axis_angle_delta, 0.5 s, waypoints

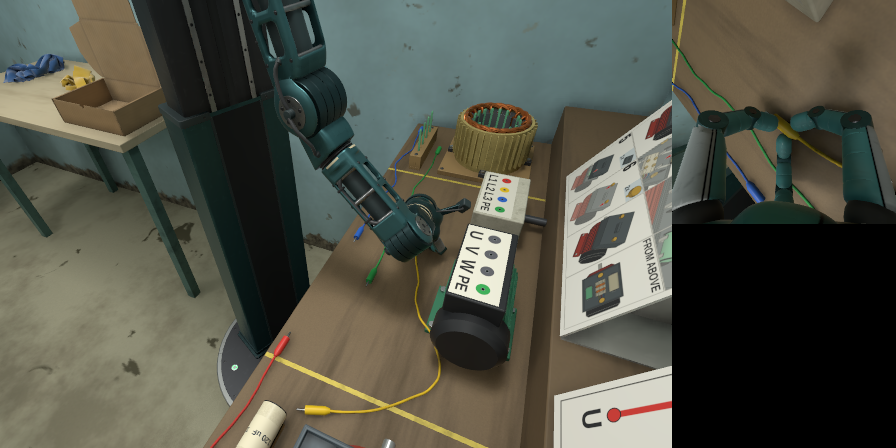R 254 218 766, -25 46 -85, 41 -74 -53, 18, tips 0 -16 137, 15 9 136, -15 9 136. Base. Camera 627 -317 1355, -59 47 -65, 65 76 -5

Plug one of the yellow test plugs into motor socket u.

position: -0.1 0.1 -0.3; rotation: 0.82 0.56 -0.12 0.2; gripper: 0.0; thumb: 0.0 0.3 -0.2; index: -0.5 -0.3 -0.3; middle: 0.5 -0.3 -0.3
base: 0.0 0.0 0.0
